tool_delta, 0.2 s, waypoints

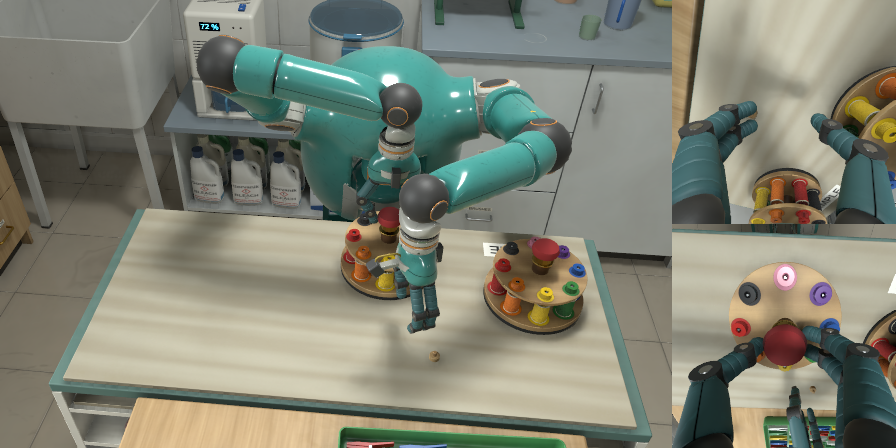R 106 782 925, -1 100 0, 100 1 0, 40, tips 0 -29 145, 12 28 146, -12 28 146. L 132 831 746, 0 100 0, -30 0 96, 60, tips 0 39 145, 12 -38 146, -12 -38 146. Base. Camera 920, 1 65 76, 100 -1 0

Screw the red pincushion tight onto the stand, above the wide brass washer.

R500500502500500468504t500498500i500503500m500503500 L500500500500500500501t500500500i500500500m500500500 B500500500
